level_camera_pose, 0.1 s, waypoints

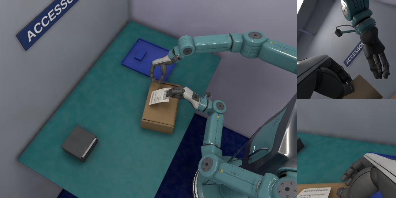R 69 953 641, -15 80 -58, -80 26 55, 16, tips 15 32 124, 21 62 126, 4 62 125. L 127 932 553, -88 43 22, 41 90 -12, 0, tips 15 -41 124, 21 -52 125, 4 -52 125. Base. Camera 1902, 3 87 49, 100 -3 0
R517738410485580442420526555016t500500500i500500500m500500500 L532733388412543522541590488000t500500500i500500500m500500500 B500500500

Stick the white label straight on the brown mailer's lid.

R516739405485580442420524554016m500501500 L532737388412543520542590490001t501493498i500505498m500503498
